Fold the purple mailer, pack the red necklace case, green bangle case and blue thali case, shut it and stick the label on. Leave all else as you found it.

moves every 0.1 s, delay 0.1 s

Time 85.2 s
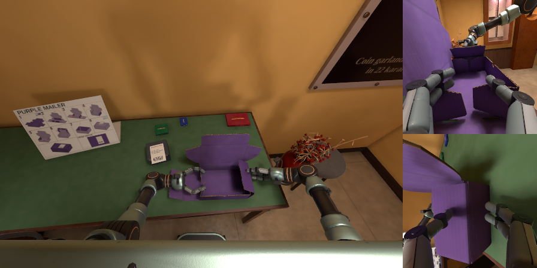C553 R561683325422555531558581502053t500463645i512533646m488533646e595622234 L501682315600503504503514401057t500538646i512464646m488463646e441629253 E500553

R486503507509511495500t500518497i500487498m500487498 Lt500507500m500497501
R486504506509511495500t500498501i500503501m500502501
R487504506508511495500t500494502i500506501
R491505505507510494500t500492503m500507502 Lm500499500
R495505504507508492500t500497502i500501501m500501501 Lt500507500
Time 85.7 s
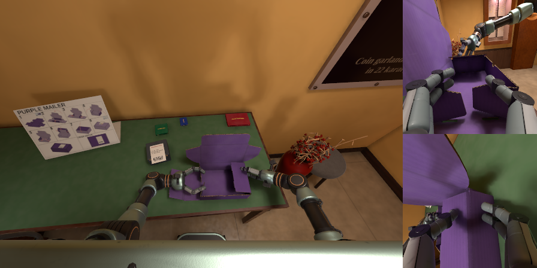C553 R556684328434555551565576502044t500469645i512530646m488531646e590624225 L501682315600503504503514401057t500537646i512464646m488462647e441629254 E500553

R496505504507507491500t500503500i500497500m500497500
R497506504507506491500t500508498i500495499m500494499
R497509502507506488500 Lm500499500
R496510501507506485500 Lm500499499
R497510501504504487500i500499500
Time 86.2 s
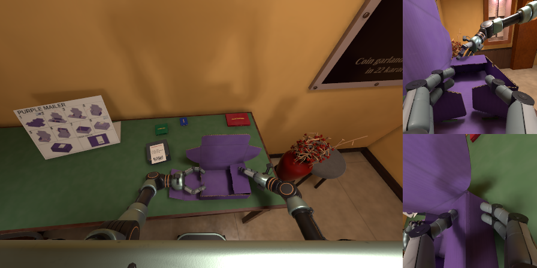C553 R555687329454558568580560503039t500471645i512526645m488528646e581626216 L501682316600503504503514401056t500537645i512464646m488464647e441629254 E500553

R498508501502502490500 Lm500499499
R498509501501501491500t500504500i500497500m500496500
R498509501500500491500t500505500i500496500 Lt500508500m500498500
R500510500500500490500t500506499i500496500m500495499
R500511500500500489500t500507499i500495500m500494499 Lm500497501
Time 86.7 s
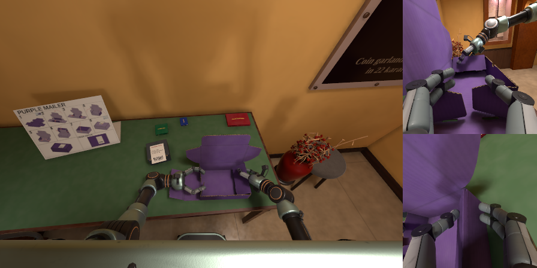C553 R555690329466562571589545503032t500475645i512523645m488525646e574627214 L501682315600503504503514401055t500537645i512464646m488465646e441629254 E500553

R500509500499500493500t500508498i500495499m500493498
Rt500508498i500495499m500494499
Rt500509498i500495499m500493499
Ri500495499m500493499
Rt500509498i500495499m500492499 Lm500497500
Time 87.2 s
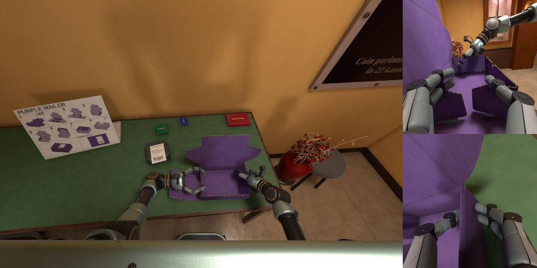C553 R555692329470564571592540503022t500479644i512516644m488521645e572628214 L501682315600503504503514401055t500537645i512464646m488465647e441629253 E500553

Rt500511497i500495499m500490498 Lt500509500
R500504500499500496500t500512497i500495499m500489498 L497510496
R500507500499500492500t500513496i500494499m500488497 L497508496i500501500
R500508500499500490500t500514495i500494498m500488496 L497506497
R500510500499500489500t500515495i500493498m500487496 L497505498
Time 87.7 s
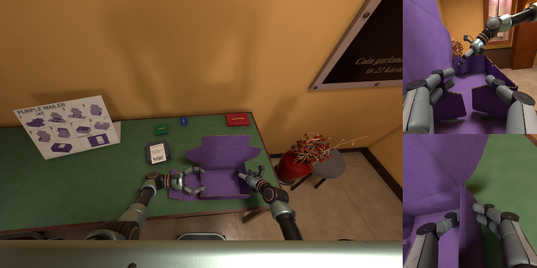C553 R555692330475566571594533503016t500482644i512513644m488518645e570628213 L501682315600503504503514401056t500538645i512464646m488464647e441629253 E500553

R500510500499500488500i500492497 L498505498t500507500
R500510499499499487500t500514495i500492497m500489497 Lt500498500i500502500m500502500
R500510499499500487500t500513495i500491497m500489497 Lt500493500i500505500m500505500
R500510499499500486500t500513495i500490497m500489497 Lt500490499i500507499m500507499
R499511499500500488500t500513495i500489496 Li500505499m500505499
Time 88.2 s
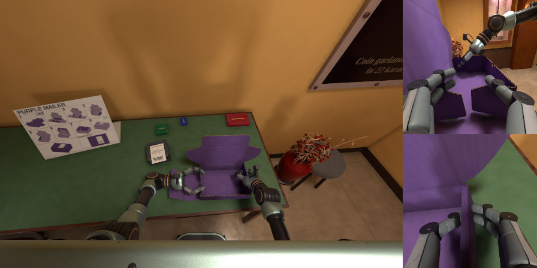C553 R556693330493569572600508503005t500488643i512509643m488511644e560629213 L501682315600503503503514401050t500534645i512468646m488466647e441629253 E500553

R498512501502500492500 Lt500497500i500501500m500503500
R499512501502500496500t500514495i500486495m500490497 Lt500500501i500497501m500501500
Rt500516493i500488497m500488496 Lt500502501m500501500
Lt500502500i500497500m500501500
R499511501t500517491i500487495m500487495 Lt500502500i500498500
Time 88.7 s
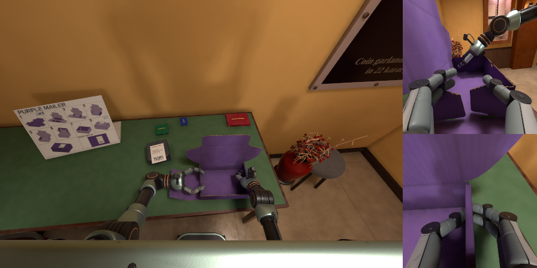C553 R556694330498566576600500503003t500490643i512510644m488511644e557628212 L501682315600503503503514401050t500533645i512467646m488465647e441629253 E500553

Lt500502500i500498500m500501500
Rt500518490i500485494m500486494
Lt500502500
R500513501t500519489i500484493m500485493
R499515501 Li500499500m500501500
R499518501t500520489i500483493m500484494 Lt500502500
R499520501
R500523501t500521488m500483493
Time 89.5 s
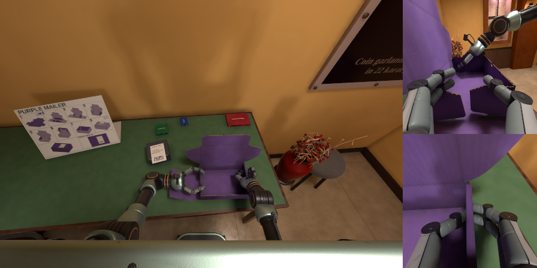C553 R556694331498565576600500502002t500491642i512511644m488511643e557629213 L501682316600503503503514401051t500533645i512466646m488464647e441629254 E500553

R500525501
R499526500t500519490i500484494m500484494
Rt500517491m500485495
R499526500t500515493i500486495m500487496
R499526500t500513494i500488496m500489496
